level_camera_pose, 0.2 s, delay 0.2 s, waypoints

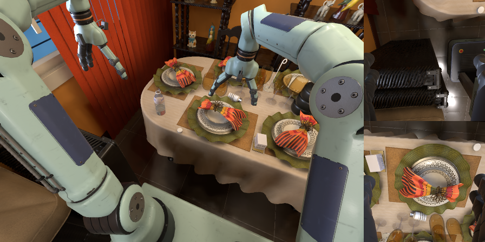R 218 472 526, 0 100 0, -92 0 39, 152, tips 0 -92 177, 15 90 178, -15 90 178. L -314 380 579, 0 100 0, 92 0 -39, 152, tips 0 92 177, 15 -91 178, -15 -91 178. Camera 784, 0 78 63, 100 0 0
R555618381500600500408500539152t500500500i500500500m500500500 L422595395500600500592500461152t500500500i500500500m500500500

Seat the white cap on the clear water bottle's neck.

R554619381499600503407498538148t500507500i500493500m500493500 L427600395500600500592500461148t500493500i500508500m500508500
